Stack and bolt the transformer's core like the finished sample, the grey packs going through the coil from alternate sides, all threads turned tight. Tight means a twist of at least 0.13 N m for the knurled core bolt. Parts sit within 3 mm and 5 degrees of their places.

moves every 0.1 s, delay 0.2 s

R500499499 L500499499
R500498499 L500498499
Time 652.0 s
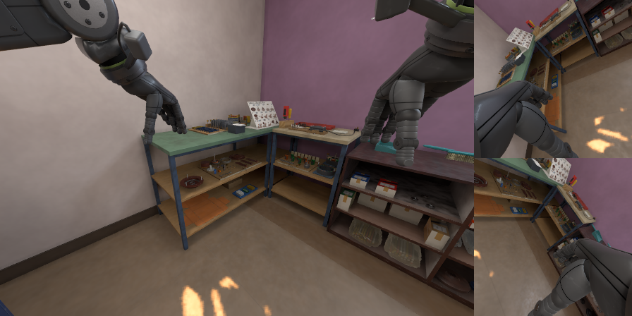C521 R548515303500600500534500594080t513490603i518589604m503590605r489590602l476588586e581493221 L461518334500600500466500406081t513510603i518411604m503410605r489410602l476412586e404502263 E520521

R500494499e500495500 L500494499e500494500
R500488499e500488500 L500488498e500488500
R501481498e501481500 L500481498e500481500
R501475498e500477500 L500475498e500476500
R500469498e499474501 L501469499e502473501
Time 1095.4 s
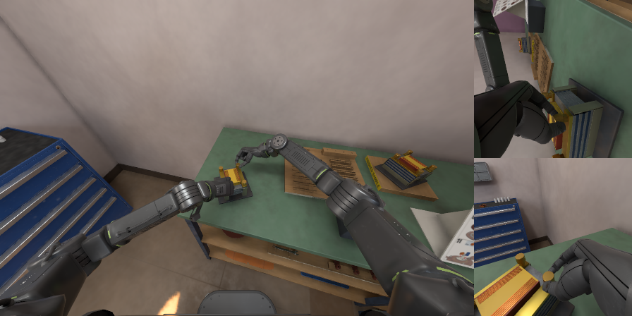C546 R500630367442571460444500583003t510529604i513552605m506537555r492533549l482533544e571591299 L487630338498570571400499498003t515471604i513448606m506463554r492466549l482466544e401606271 E500546

R501499498501513500500 L499500498499514500500
R501499498501512501500 L499500498500513500500t500471486i507532482r500499499l500499499
R501499498501512500500 L499500498500513499500
R501499498500512500500t509530485r500501499l500501499 L499499499500513499500
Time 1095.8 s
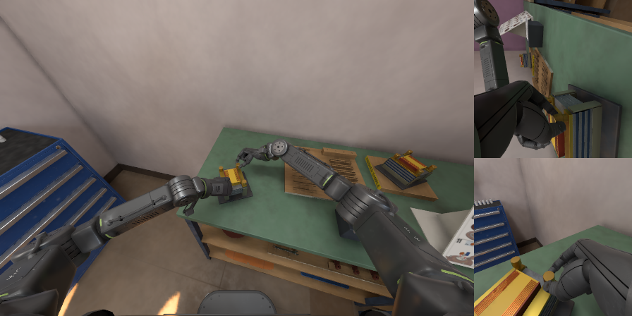C546 R500630367437571469457500590003t510530604i513553605m506538553r492534548l482534543e577592296 L487630338509571570401499514004t515471604i513448606m506462553r491466548l482465543e397600274 E500546

R501499498500513500500 L499499499499513500500
R501499498500512501500e510495497 L499499499500513500500
R501499498501512501500 L500500498500513500500
R501499498501511500500 L500500498500513500500
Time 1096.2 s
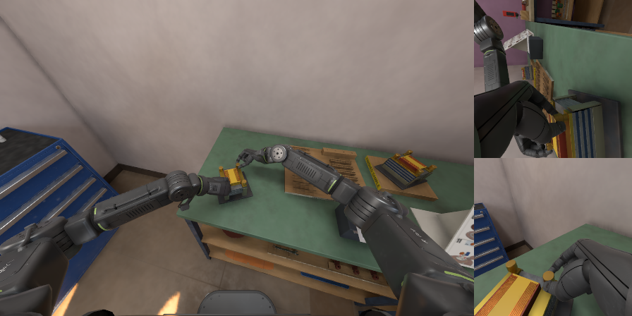C546 R500630367433571479470500595003t510530604i513553605m506538553r492535547l482535543e582592294 L487630338520570568404500529004t515471604i513448606m506462553r491465547l482464543e394594277 E500546

R501499498500510500500 L500500498500513500500t499472487i507533482r500499500
R500499497500508500500 L500499498499513500500
L499499499499513500500
R499499498500503500500 L500499498499514500500
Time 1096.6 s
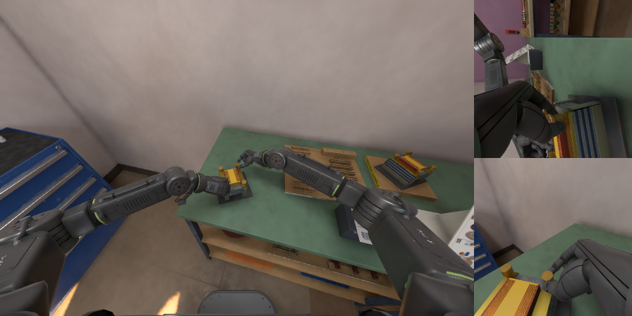C546 R500631367431571488482500598003t511530604i513553605m506538553r492535547l482535542e585591293 L487631338529570565409499542004t515471604i513448606m506462553r491465547l482464543e393591279 E500546

Rt508523490i504476489r500501500 L500500498500514500500
Rt509524489i505475488 L500500498500514500500
Rt509527487i505472486 L500500498500514500500t498473487i507534481
Rt509530485i505470484 L500500499500515500500
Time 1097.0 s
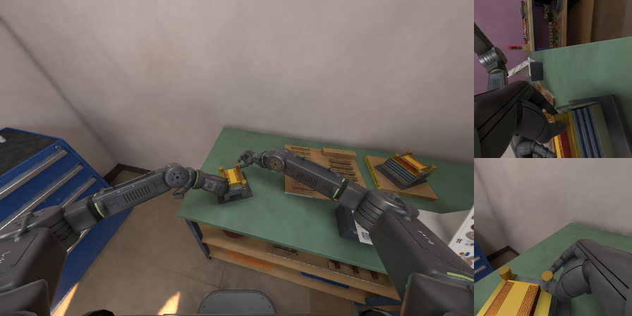C546 R500631366430571491487500599003t511530604i514553605m506538553r492535547l482535542e585592292 L486631338538571559416499555004t516471604i513448606m506462553r492464547l482464543e394590280 E500546

L499500499500515500500
L499499499500516500500
R499499499 L500500500500516500500t497473487i507534480
L500500501499516500500
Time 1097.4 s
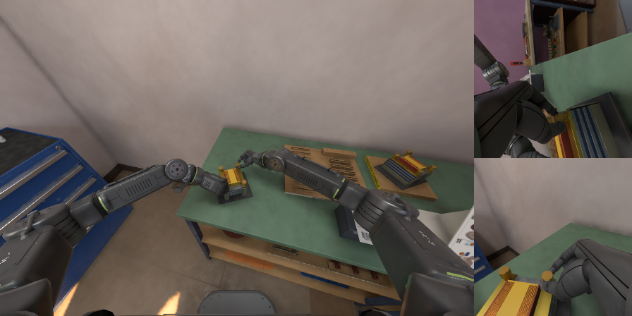C546 R501631367430571491487500599003t511530604i513553605m506538553r492536547l482535542e585592292 L486631338547571553426499568003t515471604i513448606m506462553r492464547l482464543e396591282 E500546

L500500501499515500500
L501500501500514500500
L501500500500512500500
L501500500500510500500
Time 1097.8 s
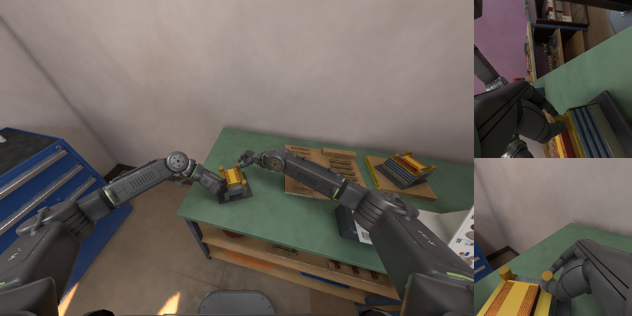C546 R501631367430571491487500599003t511530604i513553605m506538553r492536547l482535542e585592292 L486631338556571543439500580003t516471604i513448606m506462553r492464547l482464543e400591285 E500546

hold
L503500501
Lt495473487
hold
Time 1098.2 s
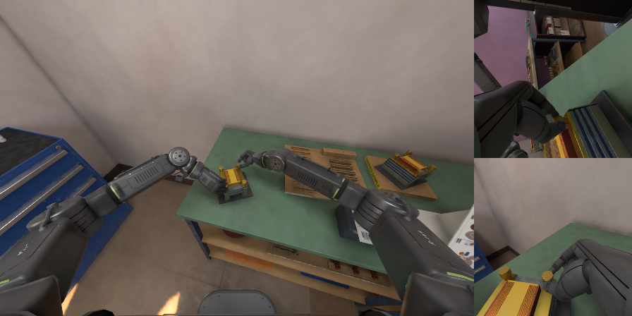C546 R501631367430571491487500599003t511530604i513553605m506538553r492536547l482535542e585592292 L486631338561571536449500586002t516471604i513450605m506462553r492464547l482464543e402591287 E500546

hold
R501499499t511530485 L501499499
hold
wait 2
L501499499
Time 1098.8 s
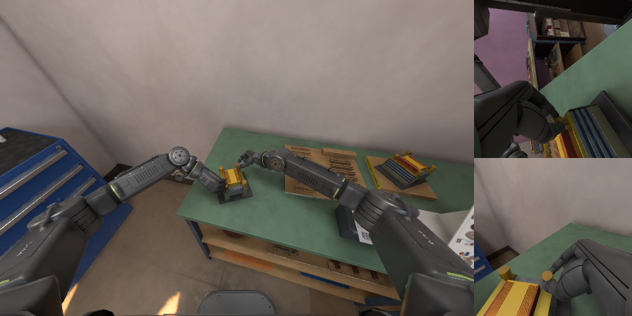C546 R501631367430571491487500599003t511530604i513553605m506538553r492536547l482535542e585592292 L486631338561571535450500587002t515471604i513450605m506462553r492464547l482464543e402591287 E500546

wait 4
Rt506516494i503484494 Lt497486495i503517493
Rt500499500i500499500 Lt501500500i500499500
Ri500501500 L502499500t501501500
Rt501499500i500501500 Lt500501500i498496501
